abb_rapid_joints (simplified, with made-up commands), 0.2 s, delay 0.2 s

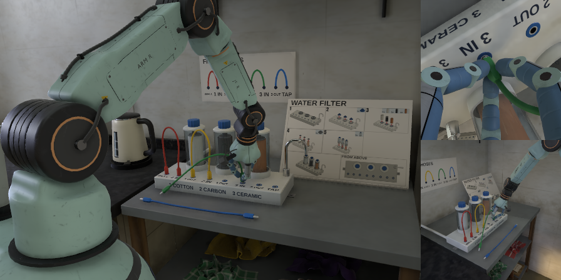R joints -8 50 89 42 26 -84, 609 165 74, 24 34 -91, 51 75 41, 8, tips 0 -10 146, 11 8 147, -10 6 146. Torso joints 319. Base. Camera -201 -546 495, 66 70 -27, 71 -70 -6
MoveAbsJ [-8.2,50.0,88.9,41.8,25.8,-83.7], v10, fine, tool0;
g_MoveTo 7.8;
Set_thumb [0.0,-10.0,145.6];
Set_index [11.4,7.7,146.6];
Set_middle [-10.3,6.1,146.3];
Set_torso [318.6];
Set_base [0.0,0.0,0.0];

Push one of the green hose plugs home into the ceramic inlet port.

MoveAbsJ [-8.3,52.6,87.3,43.2,25.0,-85.2], v60, fine, tool0;
g_MoveTo 16.8;
Set_thumb [0.0,11.2,132.6];
Set_index [-17.2,-9.3,124.4];
Set_middle [16.7,-9.7,124.3];
Set_base [0.2,0.1,0.0];
